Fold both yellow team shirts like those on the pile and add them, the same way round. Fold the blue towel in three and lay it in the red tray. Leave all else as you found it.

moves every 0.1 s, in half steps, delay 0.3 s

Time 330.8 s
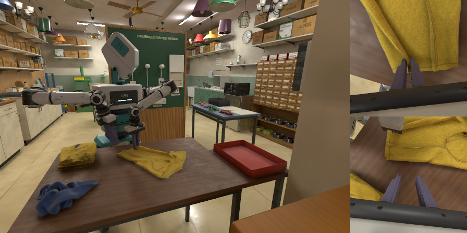C514 R420592478518597519574499433040e333527459 L438621523498599511433507426011e494520553

L496458492494500500500
L498448493494500500500e501464515
L500452494494500500500e501466515
L499472497e500480511
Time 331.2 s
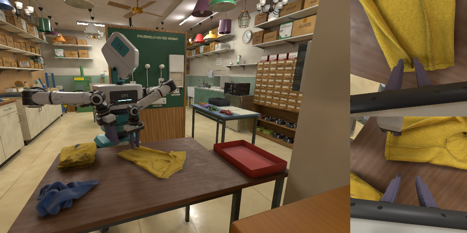C514 R420592478518597519574500433040e333528459 L437618521498600509433506426028e494517554

L500492500500500500503
hold
hold
hold
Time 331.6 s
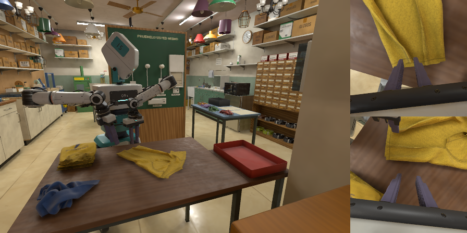C514 R420593478518597519574500433040e333528459 L437610521498600506433503426028e494512556

hold
hold
L507500498500494500500
L516500497498488499500
L531500497498486499500
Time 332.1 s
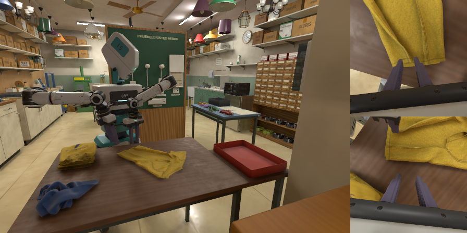C514 R420592478518597519574499433040e333528459 L437610520498600506433503426031e494512556

L544502497498486499503
L559502496498484499500
L570502494500486500500
L579502493501486498500
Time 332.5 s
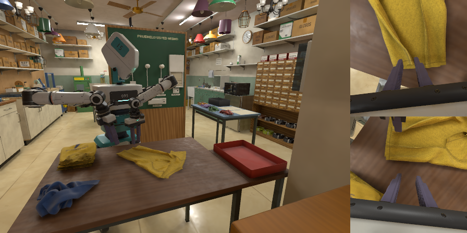C514 R420592478518597519574499433040e333528459 L442610520498600505439503421031e498512560

L586504492499486497500
L593504492498486499500e536502548
L599504492498486499500
L602502491499486497500
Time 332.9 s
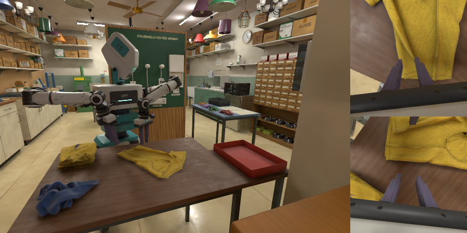C514 R420592478518597519574499433040e333528459 L458610519498600504448503414034e506514568

L602502491499486497503
L602502491499486497500
L600504490499486497500
L595504491499486497500e513512522
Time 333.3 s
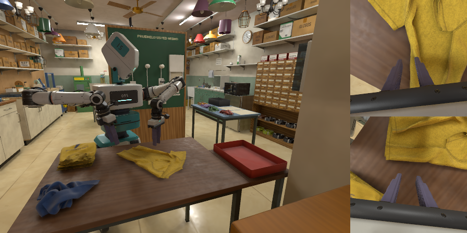C514 R420592478518597519574499433040e333528459 L476611517498600503457502410034e511515576

L590502493498486499500e509508516
L582502492498486499500
L573502493499486497500
L562502493499486497500
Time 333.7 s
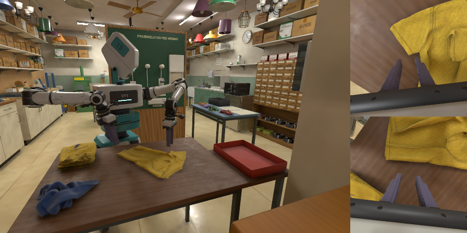C514 R420592478518597519574499433040e333528459 L498612515499600502466501406037e516518582

L551502496499484497503
L536500496499486497500
L522500498499488497500
L511500498498492499500
